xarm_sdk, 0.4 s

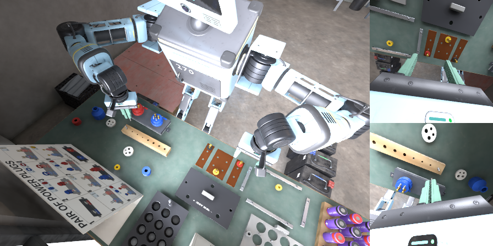R 433 -143 128, 0 0 -100, 60 -80 0, 3. L 378 361 173, -1 -1 -100, 1 -100 1, 68. Base. Camera 686 270 754, -47 -25 -85, -51 86 3
right.set_servo_cartesian([433.0, -143.3, 127.9, -180.0, -0.2, 36.8])
right.set_gripper_position(24)
left.set_servo_cartesian([377.7, 360.8, 172.9, 179.3, 0.4, 0.3])
left.set_gripper_position(524)
base.move(0.0, 0.0, 0.0)

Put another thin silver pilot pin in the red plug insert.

right.set_servo_cartesian([363.2, -186.1, 135.4, -179.9, 0.0, 36.8])
right.set_gripper_position(1)
left.set_servo_cartesian([377.2, 360.2, 174.0, 179.3, 0.3, 0.3])
base.move(-0.2, 0.0, 0.0)
